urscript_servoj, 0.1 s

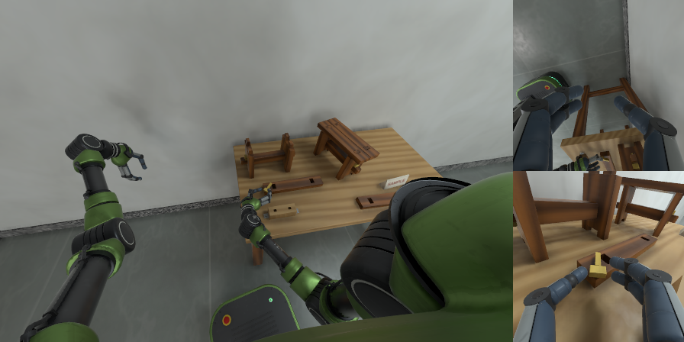R joints -23 -9 98 -57 -40 155, 551 -230 814, 55 -79 -29, -76 -61 23, 32, tips 0 -24 144, 12 24 146, -12 25 146. L joints 12 48 59 33 -78 144, 766 290 939, -4 -15 -99, 88 -47 4, 44, tips 0 31 146, 12 -29 147, -12 -31 147. Torso joints 577. Base. Camera 106 -26 1578, 59 -22 -78, -35 -94 0
servoj([-0.3953, -0.1630, 1.7039, -1.0021, -0.6973, 2.7112]) # right
rq_move(191) # right
set_thumb([0.000, -0.024, 0.144]) # right
set_index([0.012, 0.024, 0.146]) # right
set_middle([-0.012, 0.025, 0.146]) # right
servoj([0.2135, 0.8385, 1.0218, 0.5688, -1.3567, 2.5099]) # left
rq_move(167) # left
set_thumb([0.000, 0.031, 0.146]) # left
set_index([0.012, -0.029, 0.147]) # left
set_middle([-0.012, -0.031, 0.147]) # left
set_torso([0.577])
set_base([0.000, 0.000, 0.0000])

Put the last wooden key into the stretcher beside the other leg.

servoj([-0.3677, -0.1525, 1.6725, -1.0140, -0.6642, 2.7216]) # right
rq_move(181) # right
set_thumb([0.000, -0.027, 0.145]) # right
set_index([0.012, 0.026, 0.147]) # right
set_middle([-0.012, 0.027, 0.147]) # right
rq_move(166) # left
set_middle([-0.012, -0.030, 0.147]) # left
set_base([0.000, 0.000, -0.0001])
